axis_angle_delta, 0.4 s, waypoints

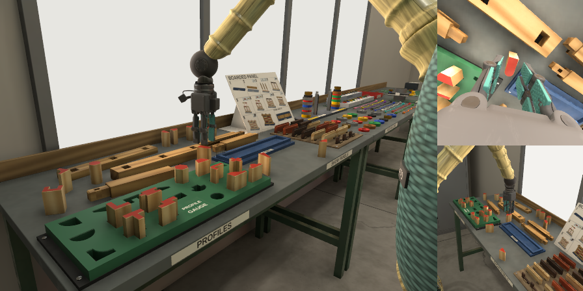R 715 -344 91, 0 0 -100, -7 -100 0, 38. Base. Camera 300 518 354, 37 -88 -29, -92 -39 1

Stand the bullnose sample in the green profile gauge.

position: 0.0 -0.3 -4.4; rotation: -0.01 0.42 0.91 1.0
base: 0.0 0.0 0.0
